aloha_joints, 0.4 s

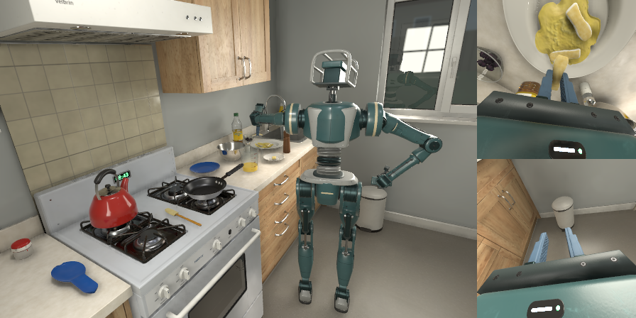R joints 22 66 -115 115 -65 -83 -45, 242 -305 796, 91 -2 -42, -4 -100 -2, 34. L joints 76 58 -66 54 -111 98 -76, 508 563 1021, -5 12 -99, -93 -37 0, 16. Torso joints 462. Base. Camera -1559 -27 1574, 88 33 -33, 33 -94 -6
[1.327, 1.018, -1.143, 0.938, -1.934, 1.708, -1.323, 0.15, 0.378, 1.144, -2.012, 2.009, -1.138, -1.443, -0.789, 0.31, 0.462, 0.000, 0.000, 0.000]

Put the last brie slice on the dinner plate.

[1.306, 0.800, -1.180, 0.691, -1.974, 1.572, -1.435, 0.14, 0.378, 1.143, -2.012, 2.009, -1.138, -1.443, -0.789, 0.31, 0.462, 0.000, 0.000, 0.000]
